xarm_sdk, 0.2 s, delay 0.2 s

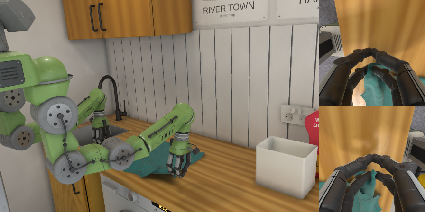R 527 -269 980, -10 9 -99, -99 0 10, 0, tips 18 -4 147, 18 6 148, -18 11 147, -18 -6 148. L 530 269 980, -10 -9 -99, 99 -1 -10, 0, tips 18 3 147, 18 -6 149, -18 -7 149, -18 6 146. Base. Camera -276 -984 1567, 68 68 -27, 69 -72 -8
right.set_servo_cartesian([527.2, -269.3, 979.7, 174.1, 5.2, -90.5])
right.set_gripper_position(0)
right.move_thumb(18.4, -3.7, 147.2)
right.move_index(18.4, 5.6, 148.0)
right.move_middle(-18.4, 10.8, 147.5)
right.move_ring(-18.4, -5.8, 148.1)
left.set_servo_cartesian([530.0, 269.1, 979.7, -174.1, 5.1, 90.0])
left.set_gripper_position(0)
left.move_thumb(18.4, 3.0, 147.3)
left.move_index(18.4, -6.1, 148.5)
left.move_middle(-18.4, -6.7, 148.8)
left.move_ring(-18.4, 6.4, 146.2)
base.move(0.0, 0.0, 0.0)

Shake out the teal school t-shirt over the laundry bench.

right.set_servo_cartesian([523.5, -269.4, 976.0, 174.3, 5.2, -90.4])
right.move_thumb(18.4, 23.0, 130.4)
right.move_index(18.4, -33.2, 121.1)
right.move_middle(-18.4, -27.2, 123.5)
right.move_ring(-18.4, 33.5, 121.3)
left.set_servo_cartesian([526.3, 269.4, 976.0, -174.3, 5.1, 89.9])
left.set_gripper_position(3)
left.move_thumb(18.4, -23.8, 130.8)
left.move_index(18.4, 33.8, 120.7)
left.move_middle(-18.4, 32.1, 121.5)
left.move_ring(-18.4, -27.8, 123.3)
base.move(-0.3, 0.0, 0.0)
